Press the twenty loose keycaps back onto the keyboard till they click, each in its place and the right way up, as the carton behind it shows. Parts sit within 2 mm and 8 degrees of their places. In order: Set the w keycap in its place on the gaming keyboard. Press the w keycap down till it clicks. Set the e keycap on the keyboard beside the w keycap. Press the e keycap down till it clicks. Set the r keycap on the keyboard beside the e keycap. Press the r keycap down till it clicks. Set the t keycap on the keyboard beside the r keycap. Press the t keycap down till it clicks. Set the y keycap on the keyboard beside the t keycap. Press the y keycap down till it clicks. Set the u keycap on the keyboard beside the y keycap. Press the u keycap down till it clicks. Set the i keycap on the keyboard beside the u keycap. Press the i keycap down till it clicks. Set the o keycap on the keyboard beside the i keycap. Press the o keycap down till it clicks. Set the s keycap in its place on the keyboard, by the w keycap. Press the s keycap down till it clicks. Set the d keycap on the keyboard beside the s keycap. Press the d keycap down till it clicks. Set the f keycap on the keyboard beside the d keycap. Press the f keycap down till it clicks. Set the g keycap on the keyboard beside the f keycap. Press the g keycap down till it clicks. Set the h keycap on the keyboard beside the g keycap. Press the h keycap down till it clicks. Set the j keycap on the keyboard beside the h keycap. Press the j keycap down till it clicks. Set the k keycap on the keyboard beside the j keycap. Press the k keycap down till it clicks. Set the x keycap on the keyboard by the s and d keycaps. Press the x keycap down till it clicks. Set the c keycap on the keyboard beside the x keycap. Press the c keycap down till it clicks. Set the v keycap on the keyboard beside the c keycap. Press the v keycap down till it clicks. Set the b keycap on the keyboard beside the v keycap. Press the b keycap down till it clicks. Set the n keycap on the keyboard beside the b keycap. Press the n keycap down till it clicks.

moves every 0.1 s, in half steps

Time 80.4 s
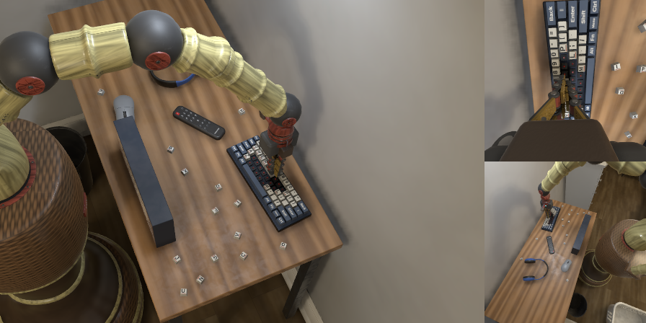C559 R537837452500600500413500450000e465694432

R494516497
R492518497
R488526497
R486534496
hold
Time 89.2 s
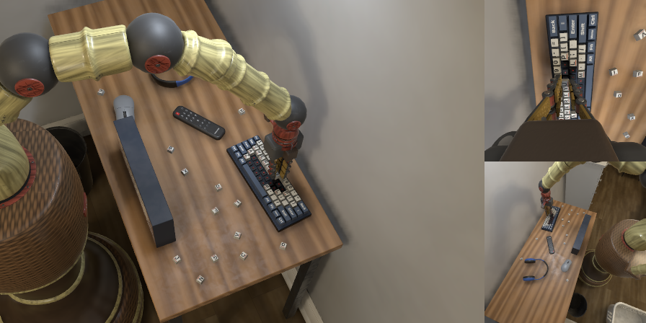C559 R540835448500600500413500451015e465693430

R497508496500498500500
R497510496
R498506498
R498502498
R498500498500500500505
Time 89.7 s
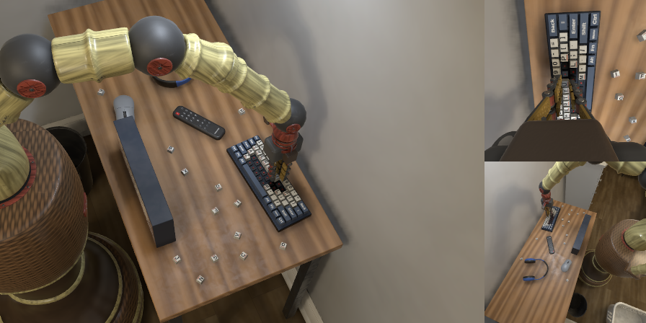C559 R540837448500600500413500450015e466695430

hold
hold
hold
hold
hold
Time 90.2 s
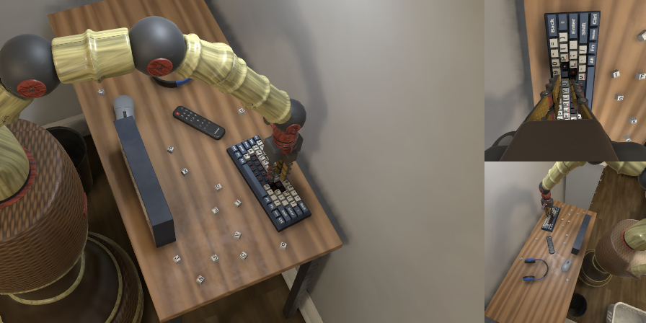C559 R540838448500600500413500450020e466695430

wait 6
R497496496
hold
hold
hold
R498492498
R498490498500500498480
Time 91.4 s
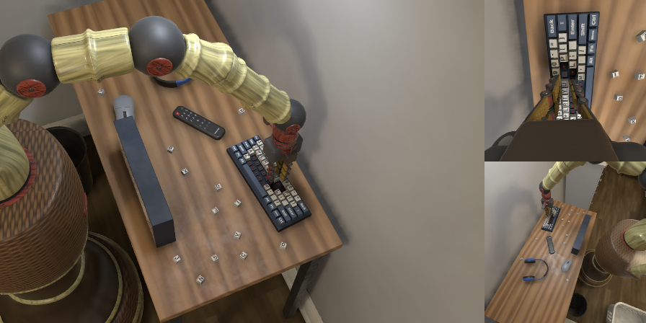C559 R540837447500600500413500450020e466695430

hold
hold
hold
hold
hold
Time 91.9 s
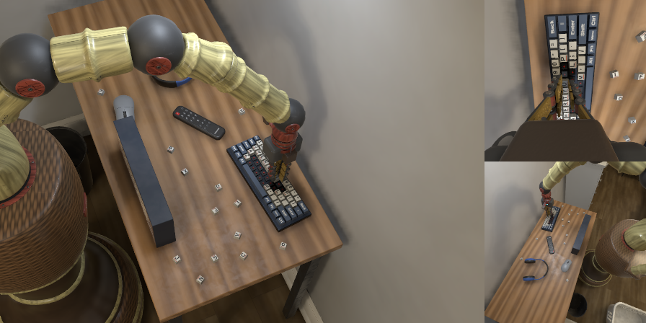C559 R540837447501600500413501450008e466694430

hold
hold
hold
R496504498
R496510498
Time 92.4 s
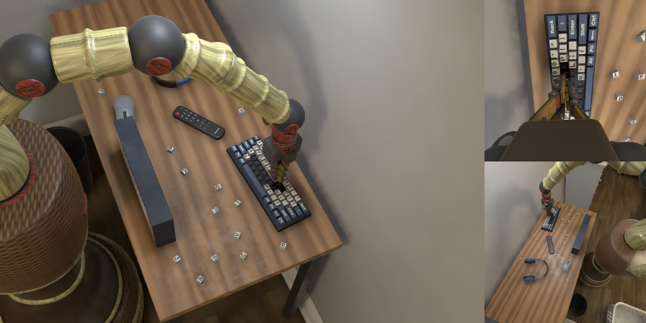C559 R540838447501600500413501450000e466694430

R494516497
R492518497
R488526497
R486532496
R486534496
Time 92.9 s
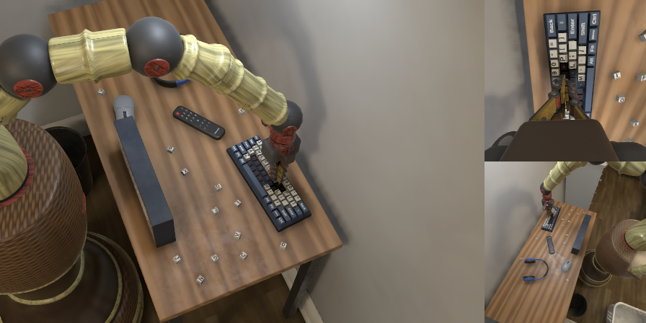C559 R540838447502600501413502450000e466695430

hold
hold
R490518497
R494504497
R498494498
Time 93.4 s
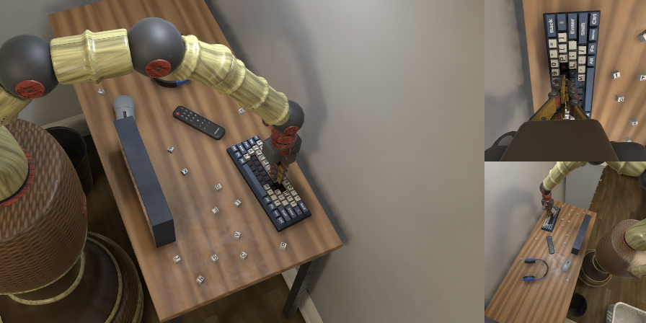C559 R540838447501600500413501450000e466696430

R498488500
R496482498
R491480495500498500524
R476482483500492500500
R459488473500486500500
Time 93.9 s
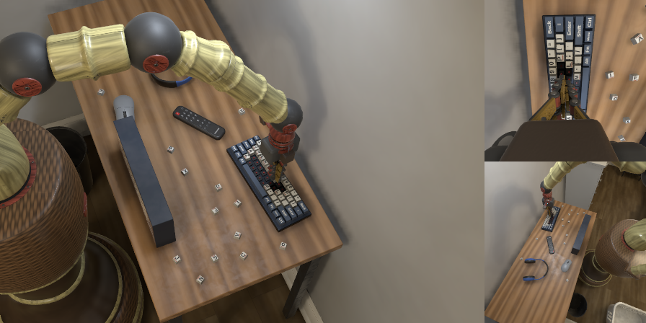C559 R537835445501600500415500447000e465692429

R437492456500478500500
R418496444500472500500
R411498439500470500500
R416502445500472502500
R437512458500480502500
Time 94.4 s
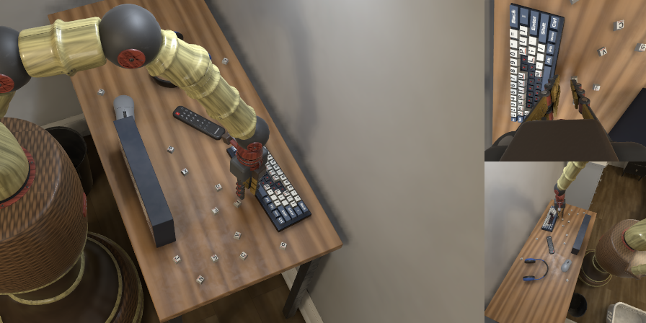C559 R517836432501600500431501428024e457681422

R459526473500486502500
R482524486
R491518493
R498506498500500500500
hold
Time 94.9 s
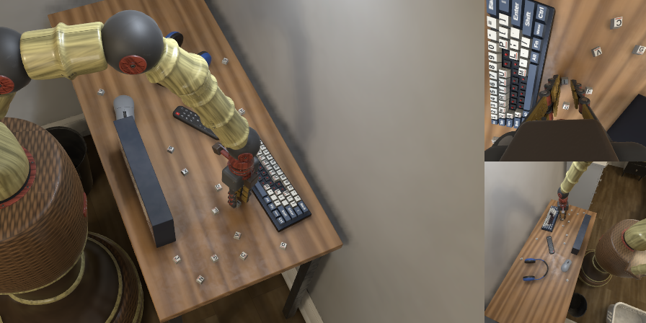C559 R513841429500600500434500425024e457683420

hold
hold
R498504498
R498512498
R498514498
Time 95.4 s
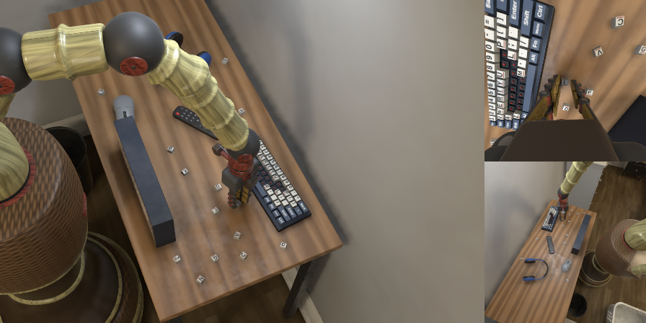C559 R513843429500600500434500425024e458684421

R498508498500500500490
R498502498
hold
hold
hold
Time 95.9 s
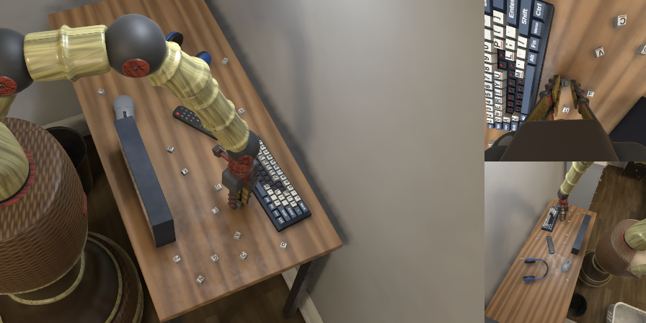C559 R513844429500600500434500425019e459685421

hold
hold
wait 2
R498488500
R500476500500498500500
R508456503500490498500
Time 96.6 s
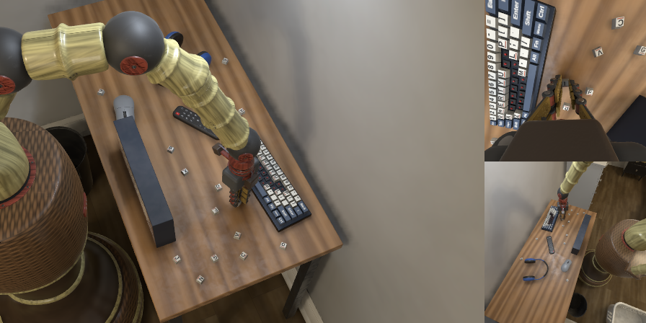C559 R513841429500600500435500424015e458684421

R517446506500478500500
R536454517500454500500
R555472525500430500500
R571488533500414500500
R576496536500406500500
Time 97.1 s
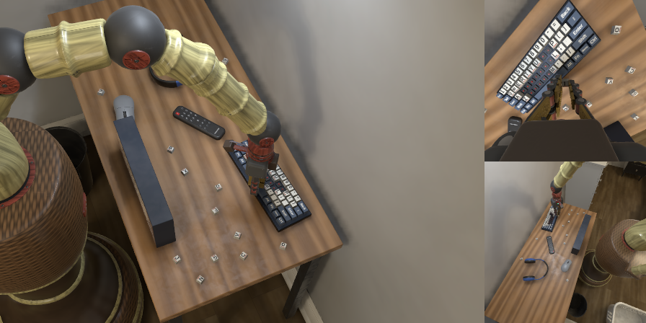C559 R527833436500600500485500401015e459683423

R574498535500404500500
R571496533500410500500
R555496525500428498500
R538498517502450498500
R519500508502474498500
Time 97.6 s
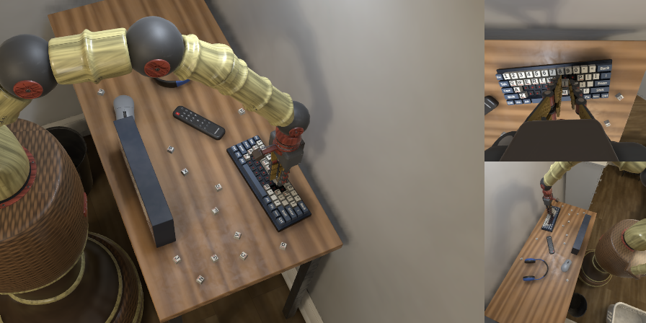C559 R542834443500600500548500412015e466692427

R506502501500490498500
R498502498
hold
hold
hold
R498502500
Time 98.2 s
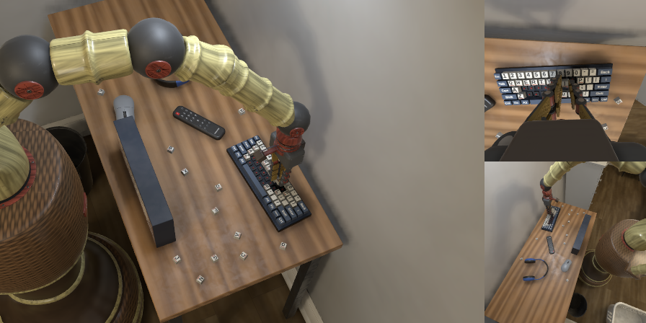C559 R542835443501600500550500413015e466693427

R500508500
R498510498
R498508498
R498504498
R498502498500500500505
